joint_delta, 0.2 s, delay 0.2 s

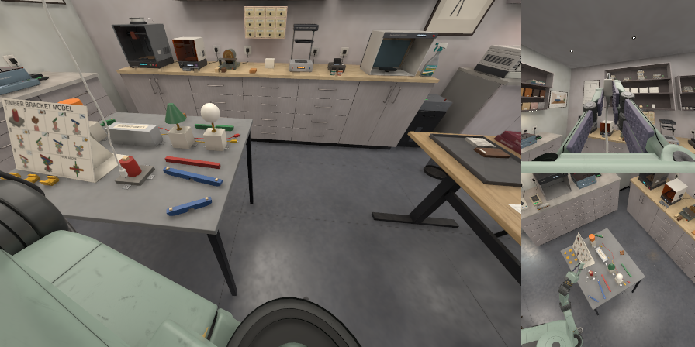R joints -98 110 16 73 122 47 -13, 448 489 793, 68 52 52, 60 -80 0, 13. Torso joints 567. Base. Camera 231 35 483, 68 31 -67, 41 -91 0

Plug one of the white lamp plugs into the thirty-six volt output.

R500500500500501500499487 B568432502
